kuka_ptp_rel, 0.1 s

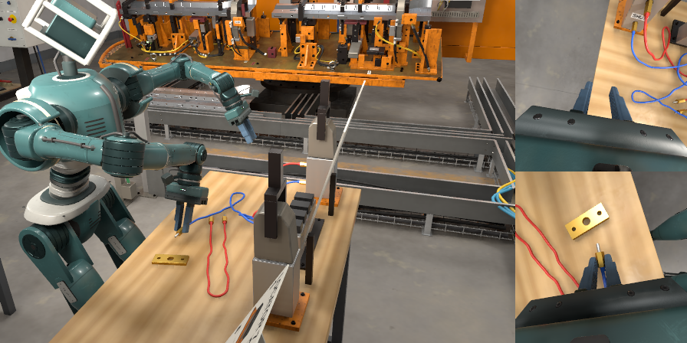R joints 93 13 -111 101 -90 96 4, 379 -91 46, -3 -45 -89, -100 9 -1, 15. L joints 105 83 -104 125 -107 70 -135, 439 351 155, 45 1 -89, 0 -100 -1, 32. Torso joints 406. Base. Camera 922 -1084 739, -28 86 -43, 95 30 -2

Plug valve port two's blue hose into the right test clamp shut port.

R: PTP_REL {A1 1.83, A2 2.39, A3 -0.52, A4 2.01, A5 -2.27, A6 -0.40, A7 -7.28}
R: GRIP(0.1)
